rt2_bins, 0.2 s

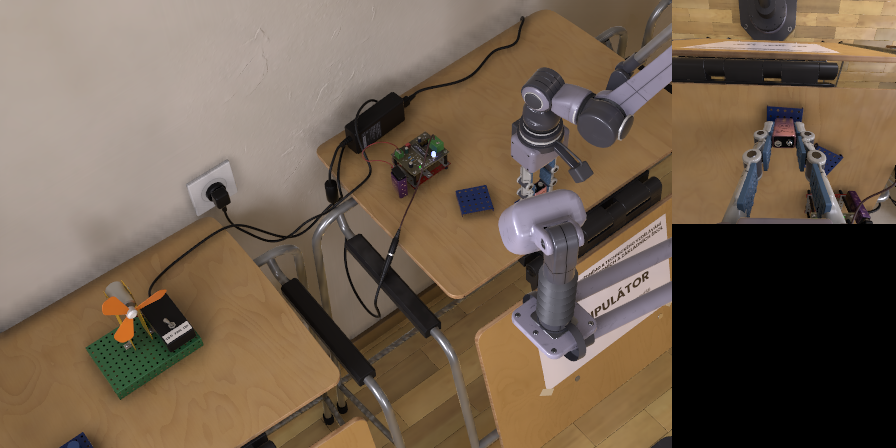R 404 114 43, 0 0 -100, -1 100 0, 25. Camera -382 890 1453, 53 -28 -80, -58 -81 -11

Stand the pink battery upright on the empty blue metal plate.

0 129 129 136 128 128 128 213
